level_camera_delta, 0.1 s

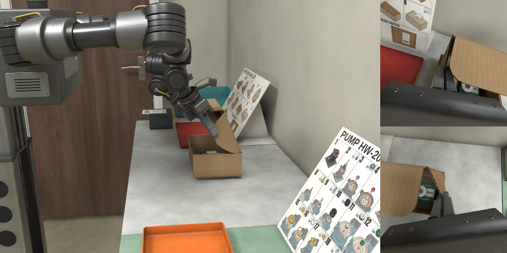R 66 362 1165, 52 84 12, 40 -12 -91, 4. L 47 376 1408, 78 63 9, 16 -6 -98, 3. Base. Camera 536, 0 28 96, 100 2 0

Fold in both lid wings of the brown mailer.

R504507516510516495497 L500530501504498490497 B500500500
